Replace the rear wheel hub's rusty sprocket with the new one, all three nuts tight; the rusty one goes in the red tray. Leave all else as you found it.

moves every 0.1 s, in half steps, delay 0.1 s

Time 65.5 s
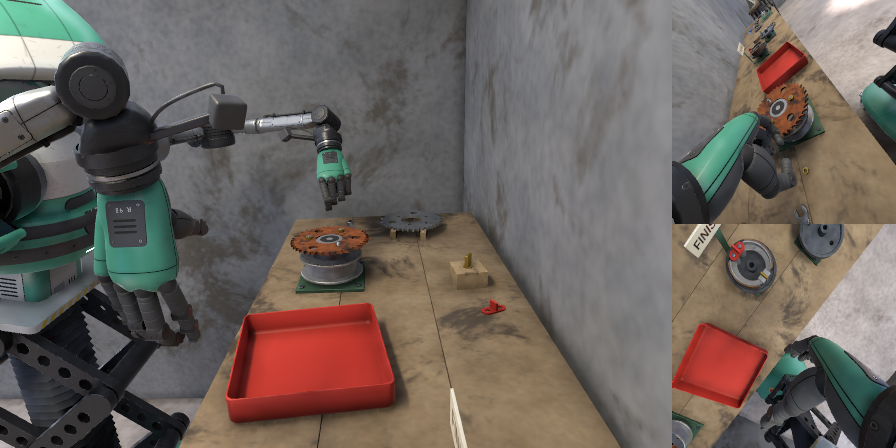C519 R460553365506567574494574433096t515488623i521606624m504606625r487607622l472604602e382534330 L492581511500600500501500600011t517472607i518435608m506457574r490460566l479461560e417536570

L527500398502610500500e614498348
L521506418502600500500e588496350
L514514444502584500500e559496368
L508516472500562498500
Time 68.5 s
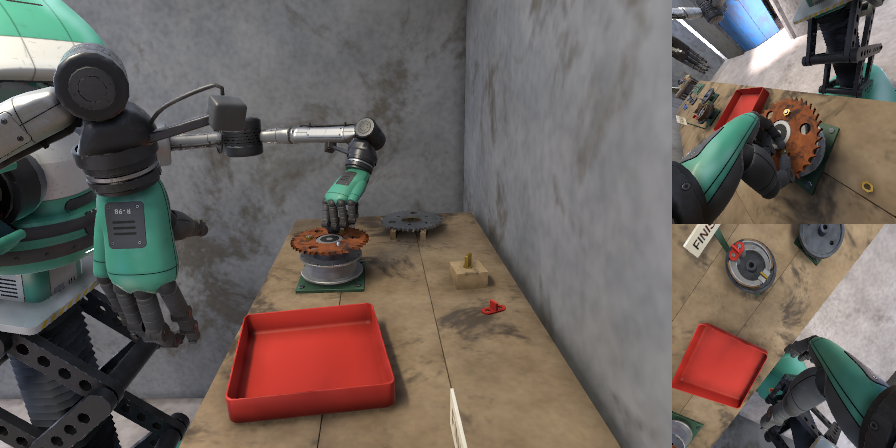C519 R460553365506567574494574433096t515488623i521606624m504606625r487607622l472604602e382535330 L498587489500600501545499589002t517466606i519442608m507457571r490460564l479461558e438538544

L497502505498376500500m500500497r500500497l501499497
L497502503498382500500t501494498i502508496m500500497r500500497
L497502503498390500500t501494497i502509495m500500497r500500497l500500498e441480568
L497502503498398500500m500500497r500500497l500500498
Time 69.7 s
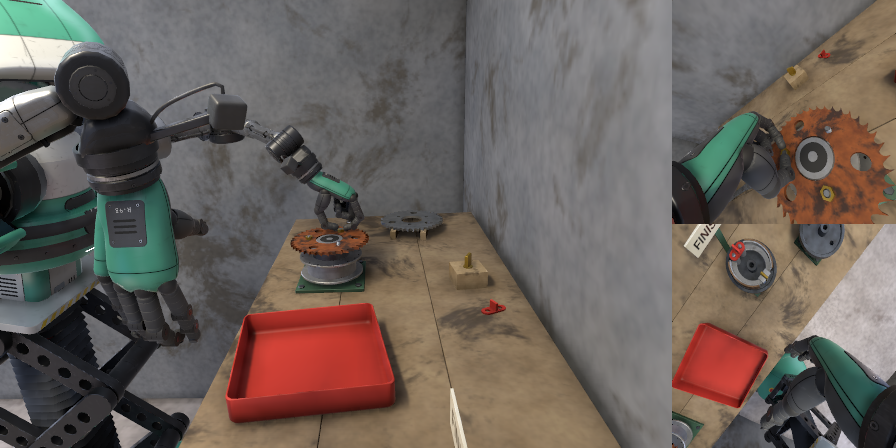C519 R460553365506567574494574433096t515488623i521606624m504606625r487607622l472604602e382534330 L498587490500600499402500481002t518465605i519442608m506456563r490459557l478459551e428531559

L495502497502374500500
L495502497502374502500
L495502497500374502500e551492397
L495502497500374502500e540460393
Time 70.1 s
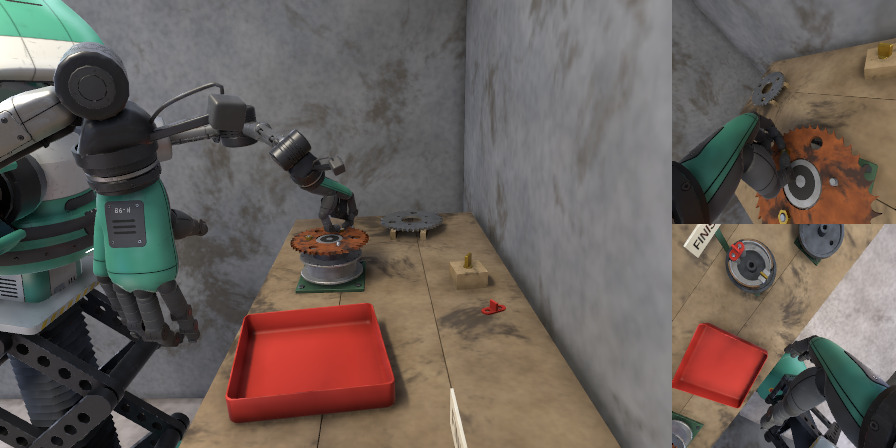C519 R460553365506567574494574433096t515488623i521606624m504606625r487607622l472604602e382535330 L497587490500600499442499418002t518465605i519442608m506455562r490458556l478459551e438531545

L496502499502382502500e528442395
L498500498502400502500e516452413
L498500500502426500500e509470437
L500500500500460500500
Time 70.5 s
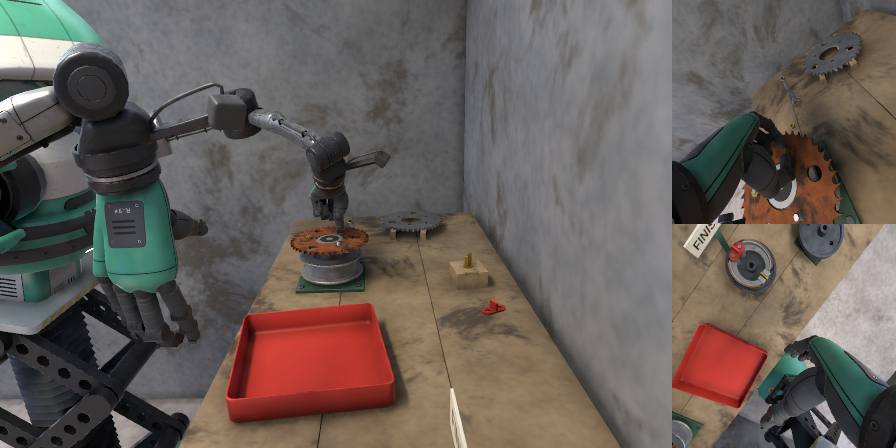C519 R460553365506567574494574433096t515488623i521606624m504606625r487607622l472604602e382534330 L497587490500600500519500402002t518466605i519442608m506455562r490458556l478459551e444521523

hold
hold
hold
L500500500502504500500t499496498r500499499
L500500500500508500500t500498499i501504498e498486498
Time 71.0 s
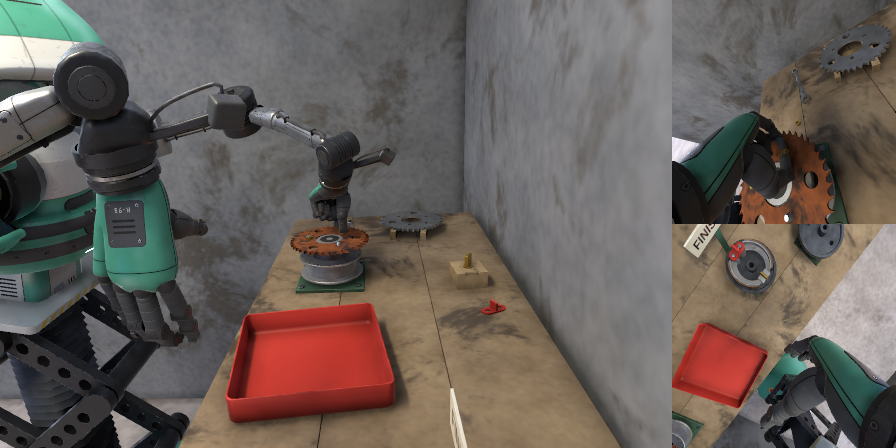C519 R460553365506567574494574433096t515488623i521606624m504606625r487607622l472604602e382534330 L497587490500600500525500403002t518466606i519442608m506455562r490458556l478459551e444521522

L500500502500526500500t500501500i500499500r500501500e493474508
L500500502500548500500r500501500
L501500504502580500500t500503501i500498500e483468545
L501500504500606500500t500503500i500497500
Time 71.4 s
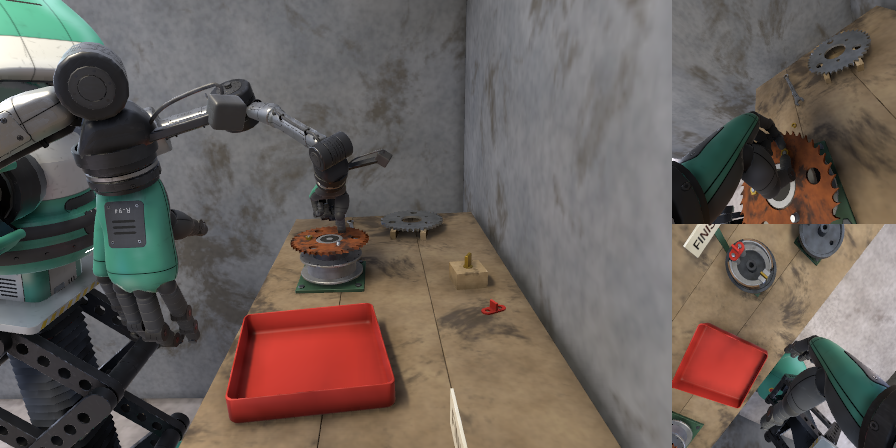C519 R460553365506567574494574433096t515488623i521606624m504606625r487607622l472604602e382535330 L497587490500600500501500400004t518467606i519441608m506455562r490458556l478459551e442516526

L500500502500618500500t500505501i500495500
L498500502500620500500t500503500i499495500m500500501r500500501l500500501
L500500502500622500500t500501500m500501505r500501504l501502503
L500500500500622500500m500501506r500501503l500502505e446504598
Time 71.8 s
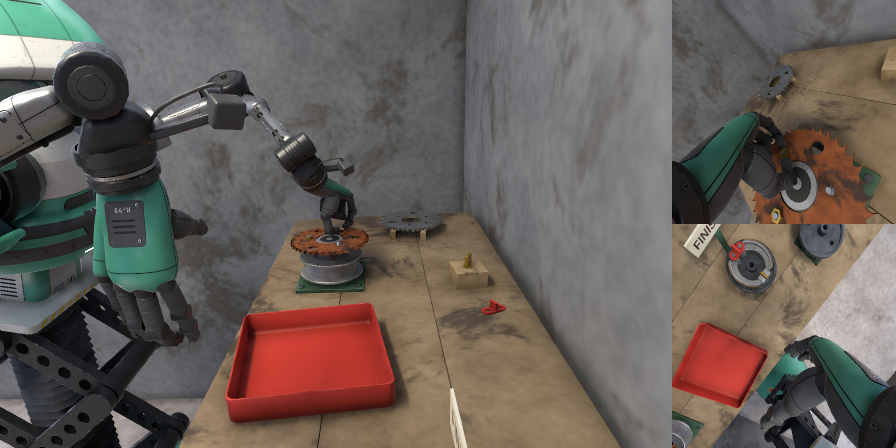C519 R460553365506567574494574433096t515488623i521606624m504606625r487607622l472604602e382534330 L497587490500600500435500424011t518471606i519437608m506455562r490458556l478459551e437513539

L502500500500622500500t499499500m500500506r500501506l500501503
L502498500500620500500m500500506l500500502e444516580
L502498502498608500500m500500505r500500504l501500502
L502498500498596498500m500501504r500500502
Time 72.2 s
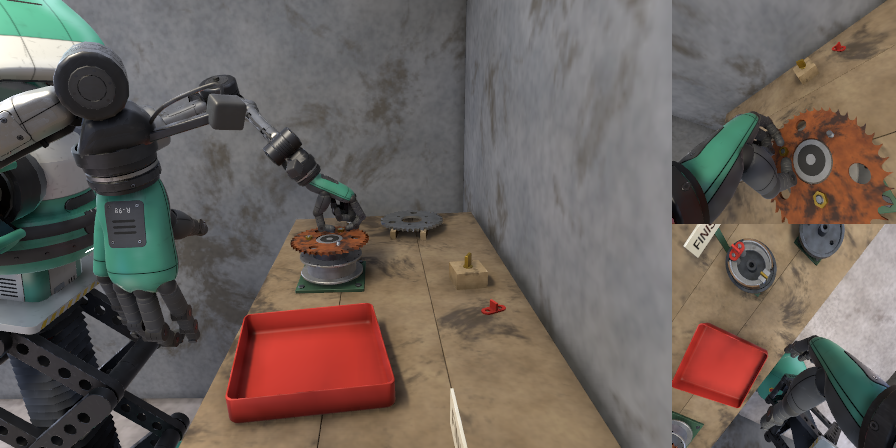C519 R460553365506567574494574433096t515488623i521606624m504606625r487607622l472604602e381534330 L498587490500600501400499509010t517471606i518435608m506456571r490460563l478460556e424516560

L502502502498588500500r500500502l500500502
L504498501498584500500r500500502l500500502
L504498499498582500500
L503498497498584498500e513560501
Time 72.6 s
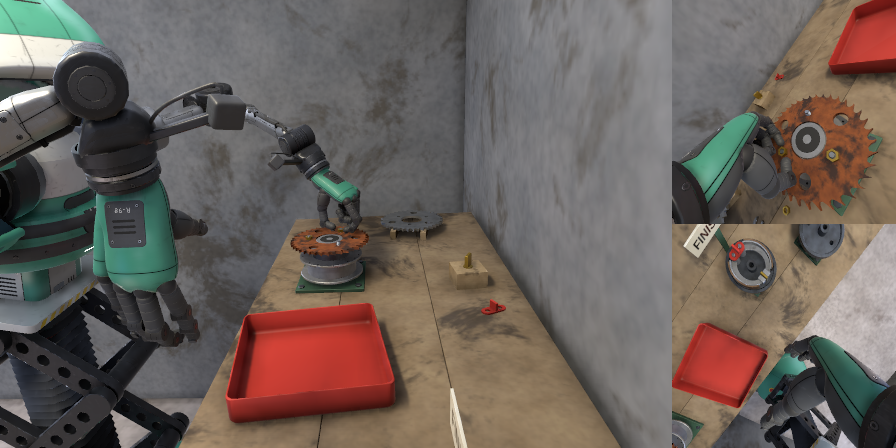C519 R460553365506567574494574433096t515488623i521606624m504606625r487607622l472604602e381534330 L498587490500600501424499564009t517470606i518435608m506457574r490460566l478461558e422521564

L502498498498592500500l500500501e523578491
L500502502500598500500
L502498500500608500500
L502498498500618500500
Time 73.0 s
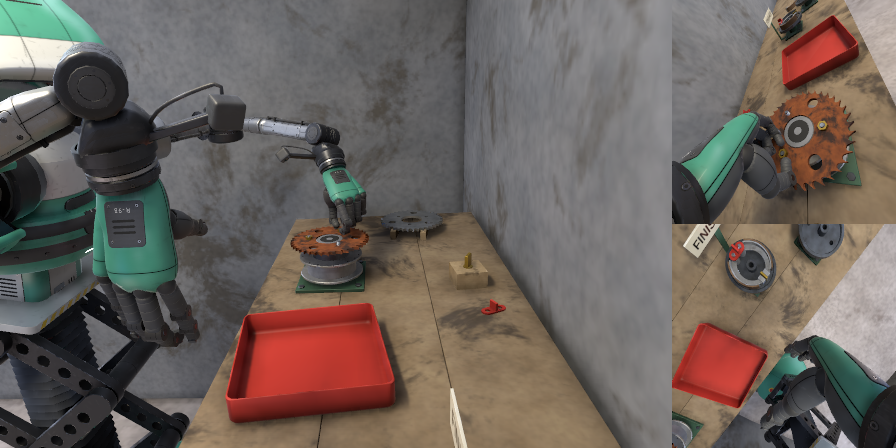C519 R460553365506567574494574433096t515488623i521606624m504606625r487607622l472604602e382534330 L498587490500600501477499597009t517470606i518435608m506457574r490460566l478461559e428533559

L499498496500622500500
L499500496500622500500e566504383
L498500498502608500500
L500498500502588498500e538488404
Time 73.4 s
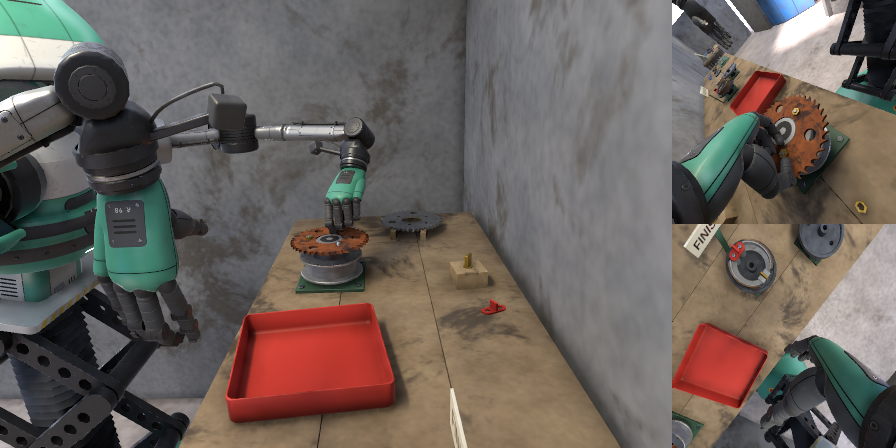C519 R460553365506567574494574433096t515488623i521606624m504606625r487607622l472604602e382534330 L498587489500600499557501582009t517470606i518435608m506457574r490460566l478461560e441536538

L498498500504554499500
L500496502504524499500
hold
L500500502
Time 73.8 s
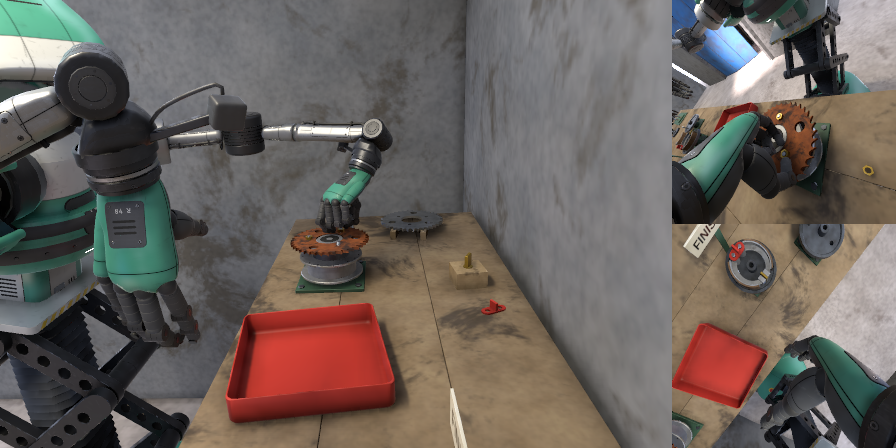C519 R460553365506567574494574433096t515488623i521606624m504606625r487607622l472604602e382534330 L498587489500600499580500559009t517470606i518435608m506457574r490460566l478461560e444534530

hold
Lt500496500i500505499
L500500500500496500500t500495500
L500500502500494500500i500505500
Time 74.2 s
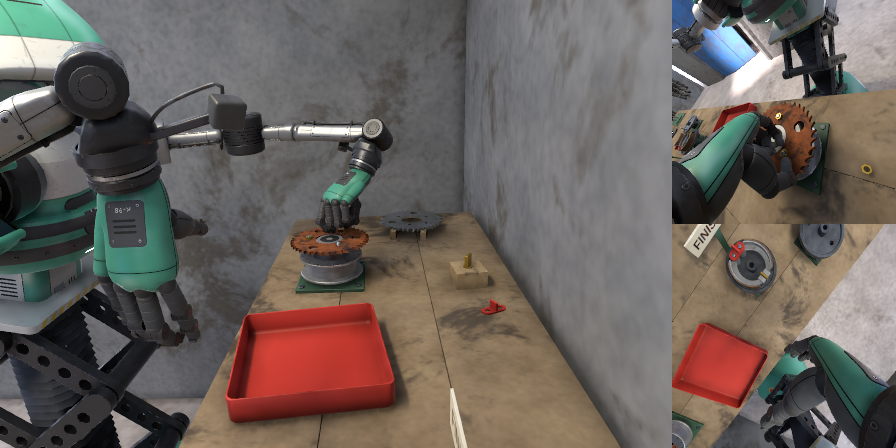C519 R460553365506567574494574433096t515488623i521606624m504606625r487607622l472604602e382534330 L498587489500600500580500560008t517470606i518436608m506457574r490460566l478461560e444534530

L500500502500494500500i500505500
L498500500500494500500t500504500
L498500498500490500500t500503500i500501500
L500500500500478500500t501499499i501503498m500500499r500500499l501500499
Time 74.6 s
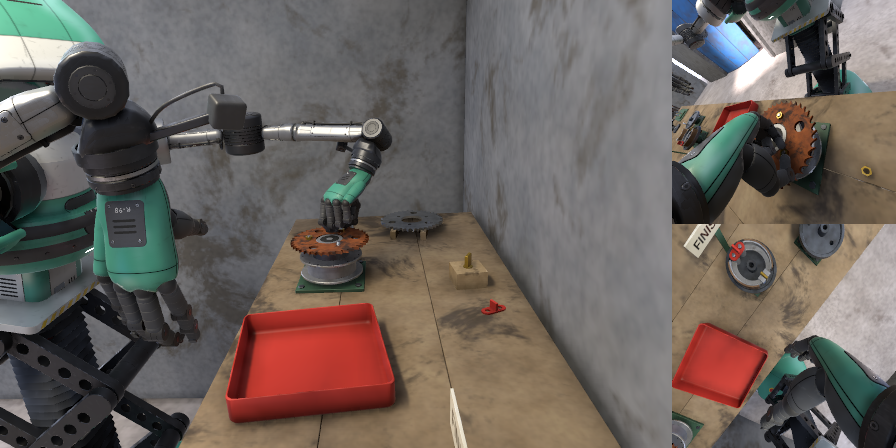C519 R460553365506567574494574433096t515488623i521606624m504606625r487607622l472604602e382534330 L497587489500600500577500563003t517468606i518442608m506457574r490460566l478461560e443535532

L502500502500456500500t501496499m500500497r500500497l501500498
L500500502500432500500t501495498i501504498l501500497e469498574
L501500504498406500500t500495498i501506498m500500497r500500497
L501500504498390500500t500495498i501506497m500500497r500500497l500500498e438490608
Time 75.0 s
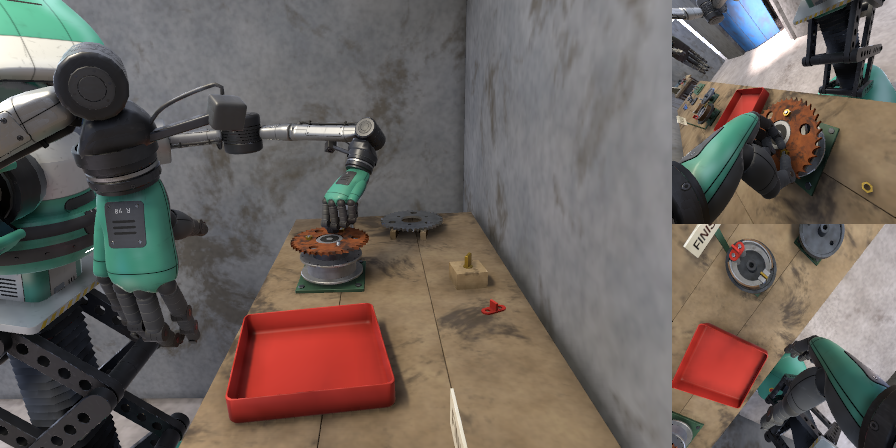C519 R460553365506567574494574433096t515488623i521606624m504606625r487607622l472604602e382534330 L498587489500600501551499586002t518466606i519442608m507457571r490460563l479461557e438534545

L499500504498382500500t500495498i501507496m500500497r500500497l500500498
L498502502498384500500t500494498i501508496m500500497r500500497l500500498
L498502502498392498500i501509495m500500497r500500497l500499498e442474564
L498502502500400498500m500500497l500499498
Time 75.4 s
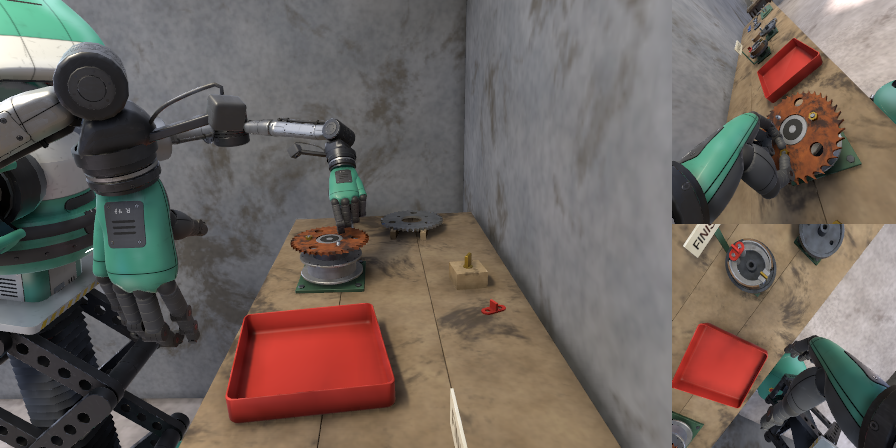C519 R460553365506567574494574433096t515488623i521606624m504606625r487607622l472604602e382534330 L498587490500600501473499596001t517466606i519442608m507457567r490460560l479460555e426531562

L498502502500406500500
L497502503498408500500m500499498r500499498l500499498
L497504503500410500500
L497504503500406500500
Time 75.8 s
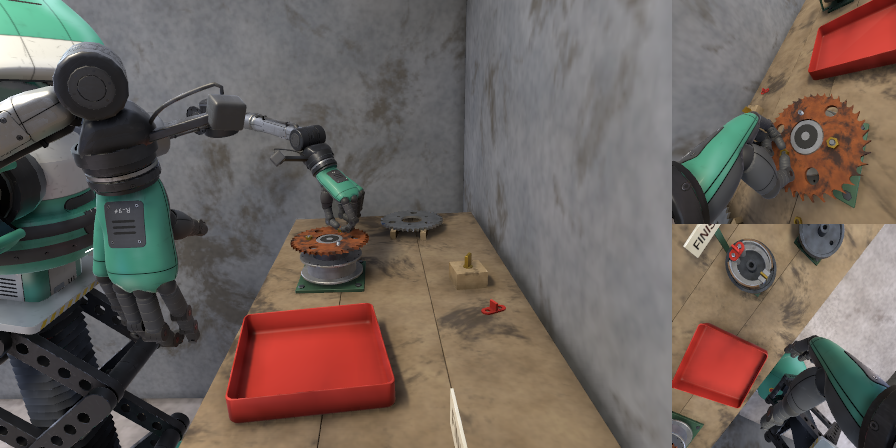C519 R460553365506567574494574433096t515488623i521606624m504606625r487607622l472604602e382534330 L498587490500600500420500560002t517465606i518442608m507456564r490459558l478459552e422525565

L497502503500402500500m500499498r499499499l500499499
L497502503500396500500
L497502503502388500500
L497502503502382500500r500498499e559486424
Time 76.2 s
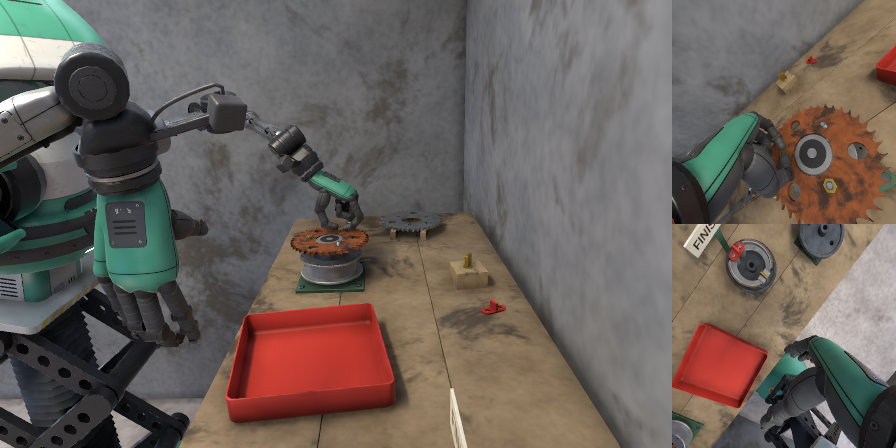C519 R460553365506567574494574433096t515488623i521606624m504606625r487607622l472604602e382534330 L498587490500600499400500496002t518465606i518441608m507455562r490458556l478458551e428523558

L497502503502380500500
L496502501502380500500
L496500501502380502500e552510402
L496502501500380502500e542500403
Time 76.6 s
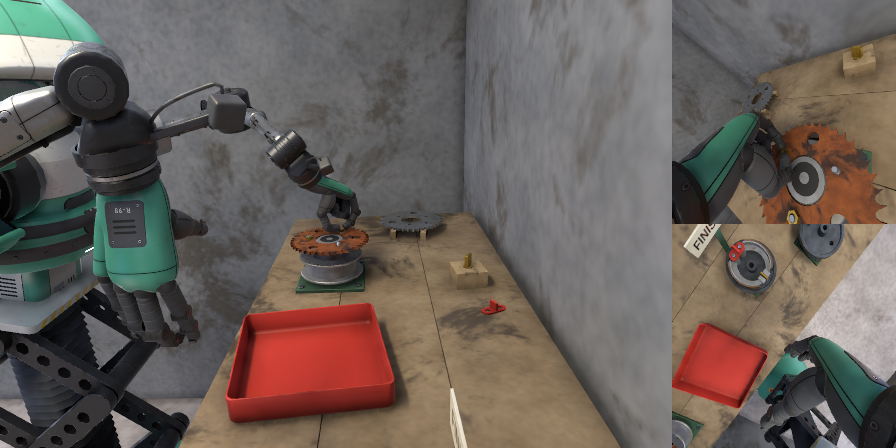C519 R460553365506567574494574433096t515488623i521606624m504606625r487607622l472604602e382534330 L498587490501600499436500423002t518466606i518442608m507455562r490457556l478458551e439523541

L494502499502380502500e531478397
L496502499502394500500e520470405
L496500501502414500500e511472422
L498500500500444500500e504486454
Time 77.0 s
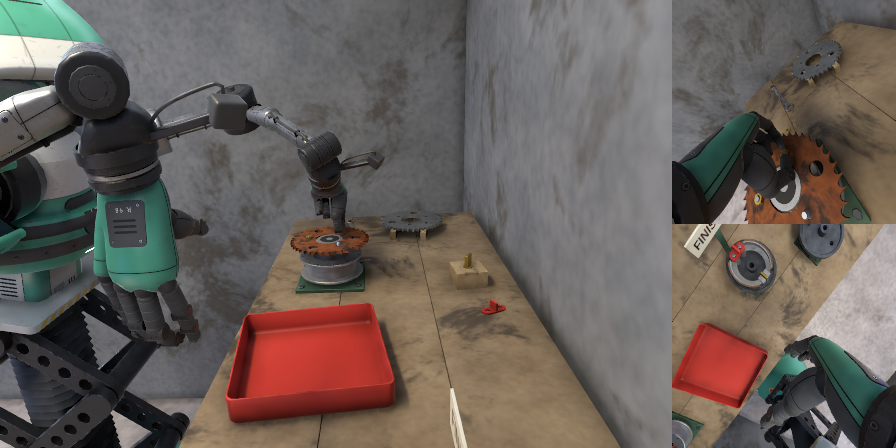C519 R460553365506567574494574433096t515488623i521606624m504606625r487607622l472604602e382534330 L497587490500600500508500400002t518466606i518442608m507455562r490457556l478458551e443518523

L498500500
hold
hold
hold
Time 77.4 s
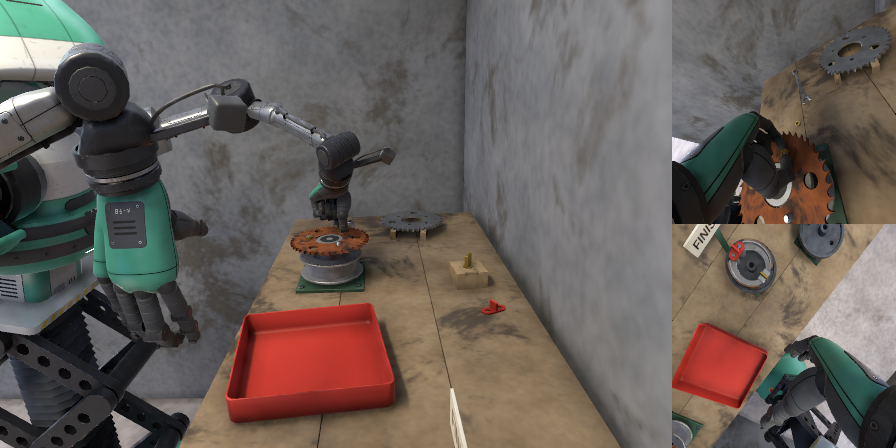C519 R460553365506567574494574433096t515488623i521606624m504606625r487607622l472604602e382535330 L497587490500600500525500403003t518466606i518442608m507455562r490457556l478458551e443518520

L498500500500502500500t500496498i501506497
L498500500500508500500t500499499i500501499
L498500500500526500500t500501500i500499500
L498502502500550500500t500502500i500498500e491478524
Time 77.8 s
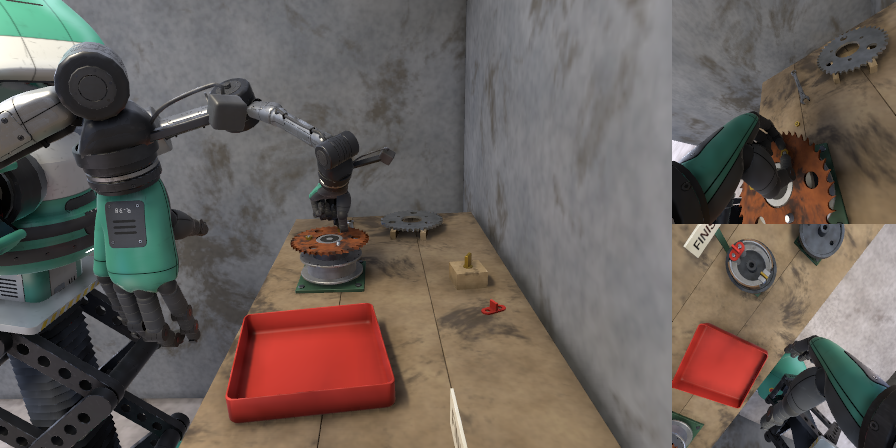C519 R460553365506567574494574433096t515488623i521606624m504606625r487607622l472604602e382535330 L497587490500600500518500402003t519466606i518442608m507455562r490457556l478458551e443517521

L501500504500580500500t500503501i500497500
L501498504500606500500t500504501i500497500
L500500502502620502500t499504500i499495500m500501502r500501501l500501501e466468579
L500500502502622500500t499501500m500501505r500502504l501502503
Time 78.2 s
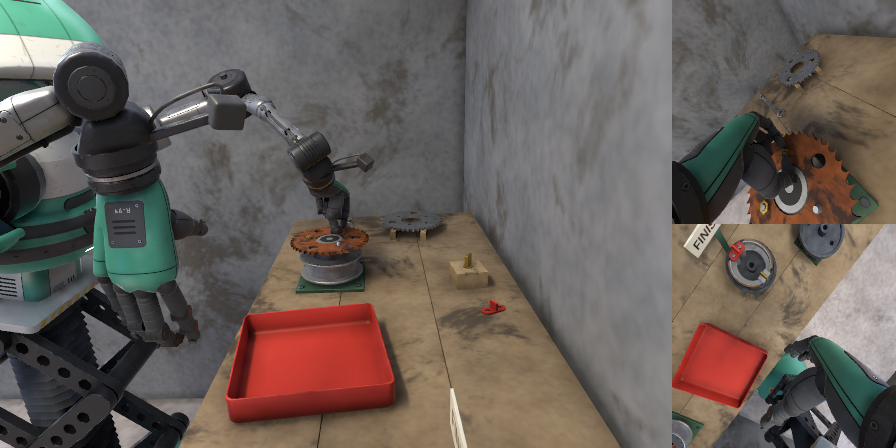C519 R460553365506567574494574433096t515488623i521606624m504606625r487607622l472604602e382534330 L497587490500600500463500407008t519470607i518439608m507455562r490457556l478458551e440513529

L500500502500622500500m500502507l500501502e451486595
L500500500498622500500m500501507r500502506l501502505
L500500498498622500500m500500506r500501505l500501504
L502500500500620500500m500500504r500500504l500501502e446540592
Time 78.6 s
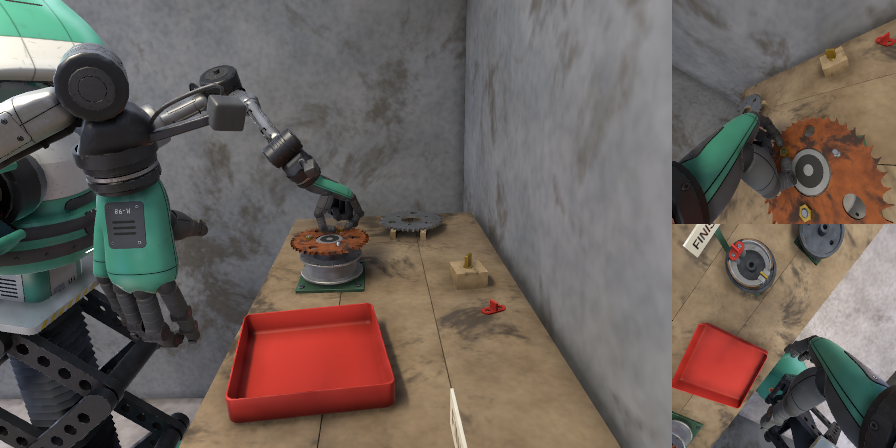C519 R460553365506567574494574433096t515488623i521606624m504606625r487607622l472604602e382535330 L497587490499600500402499478009t518470607i517435608m507457571r490460562l478461556e428511553

L502498502500608498500m500500503r500500502l500500502
L502498502498594500500r500500502
L504498501498588500500r500500502
L504500499498584500500l501500502
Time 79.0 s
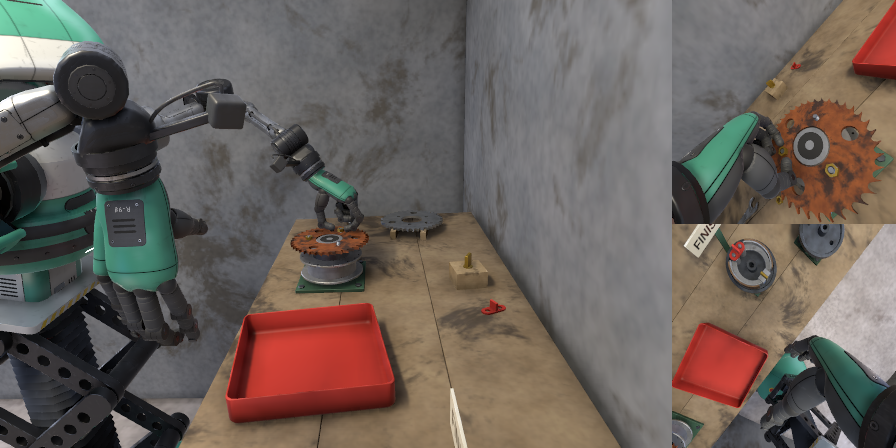C519 R460553365506567574494574433096t515488623i521606624m504606625r487607622l472604602e382535330 L497587490500600501408499540009t518470607i517435608m507457574r490460565l478461558e423517562

L504500499498582500500r500500501e499544513
L504498499498584500500e511566504
L502500500498590500500e523580491
L500500500500598500500
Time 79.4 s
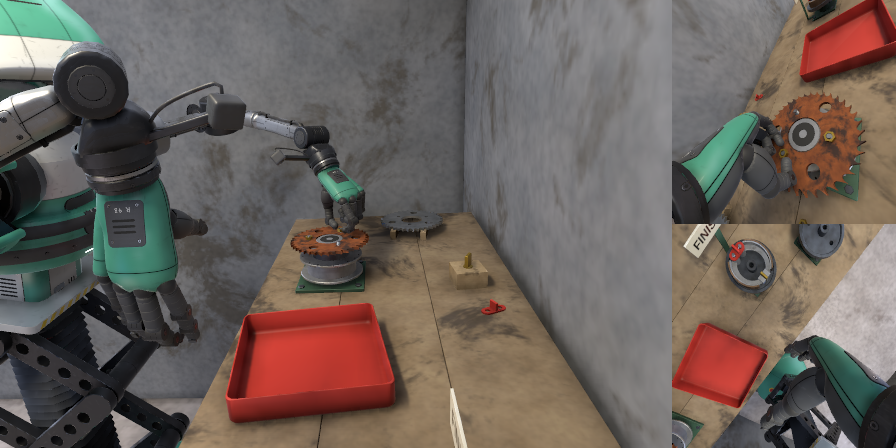C519 R460553365506567574494574433096t515488623i521606624m504606625r487607622l472604602e382534330 L498587490500600501446499584009t518470607i517435608m507457574r490460566l479461560e423525564

L500500500500608500500
L502498498500618500500
L500500498500624500500
L499500496500622500500e566504383
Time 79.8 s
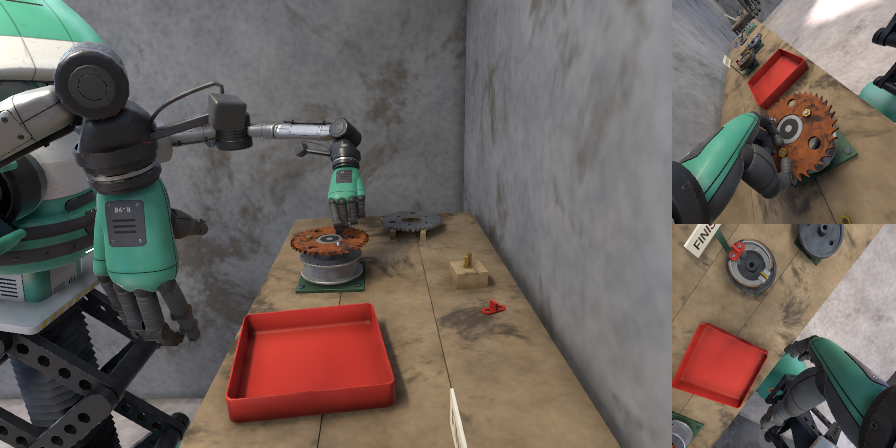C519 R460553365506567574494574433096t515488623i521606624m504606625r487607622l472604602e382535330 L498587490500600500529500596009t518470607i517435608m507457574r490460566l479461560e435536549

L498500498502608500500
L500496498502588498500e538484402
L498498500504554499500
L500496502504524499500
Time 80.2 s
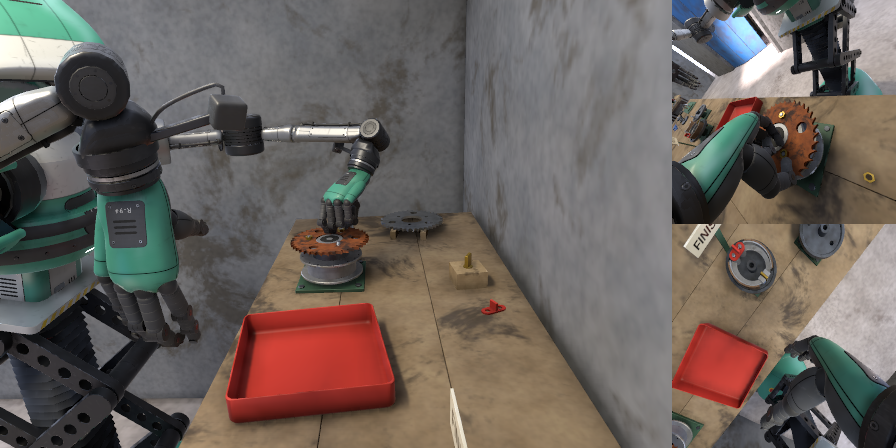C519 R460553365506567574494574433096t515488623i521606624m504606625r487607622l472604602e382534330 L498587489500600499579501561009t518470607i517435608m507457574r490460566l479461560e443535531

hold
hold
hold
L500500500500488500500t500496500i501505500
